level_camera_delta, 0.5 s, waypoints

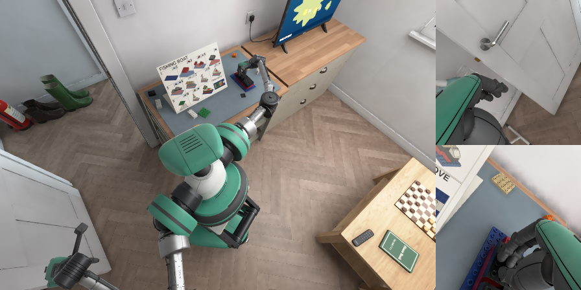R 210 979 1075, 0 100 1, -57 -1 82, 4, tips 13 37 124, 24 56 125, 6 56 125, -10 40 66, -21 39 60. L -444 790 -48, 0 100 0, 100 0 8, 96, tips 15 12 123, 21 -106 124, 4 -106 125, -13 -107 122, -28 -104 102. Base. Camera 1054, 4 88 46, 100 -4 0

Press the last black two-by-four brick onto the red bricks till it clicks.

R500516501499500500501t504499501i500500500m500500500r500500501l501500500 L500499503500500500500 B500500500
